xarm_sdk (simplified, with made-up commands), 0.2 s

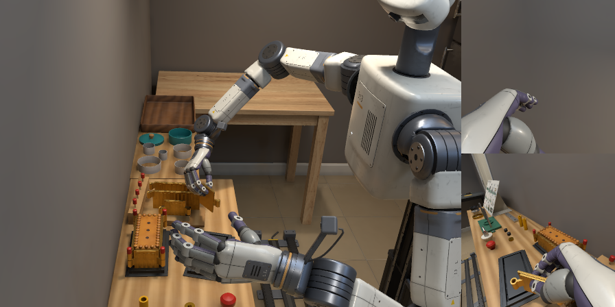R 467 -295 145, -37 56 -74, 82 58 3, 0, tips 15 42 124, 20 56 123, 4 58 126, -13 57 121, -28 63 109. L 518 317 474, 52 -85 3, -84 -52 -19, 96, tips 15 12 123, 21 -106 124, 4 -106 125, -13 -107 122, -28 -104 102. Base. Camera 575 958 953, -12 -87 -47, -99 11 6
right.set_servo_cartesian([466.6, -295.2, 145.1, 177.5, -41.9, 127.0])
right.set_gripper_position(0)
right.move_thumb(15.3, 42.3, 123.8)
right.move_index(20.0, 56.0, 123.5)
right.move_middle(4.1, 57.6, 125.6)
right.move_ring(-12.7, 56.6, 120.8)
right.move_little(-27.6, 62.7, 109.1)
left.set_servo_cartesian([517.7, 316.7, 474.1, -80.3, -79.0, -158.3])
left.set_gripper_position(850)
left.move_thumb(15.0, 12.0, 123.1)
left.move_index(21.1, -105.6, 124.2)
left.move_middle(4.0, -106.2, 125.3)
left.move_ring(-12.6, -106.9, 121.5)
left.move_little(-28.1, -104.4, 102.2)
base.move(0.0, 0.0, 0.0)

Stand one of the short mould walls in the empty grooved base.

right.set_servo_cartesian([460.0, -278.2, 135.5, 177.8, -42.1, 137.5])
right.move_thumb(17.9, 57.5, 117.7)
right.move_index(20.5, 43.2, 117.5)
right.move_middle(4.1, 57.2, 125.1)
right.move_ring(-12.5, 54.9, 120.1)
left.set_servo_cartesian([517.6, 316.9, 473.8, -80.1, -79.0, -158.4])
base.move(0.0, -0.2, 0.0)
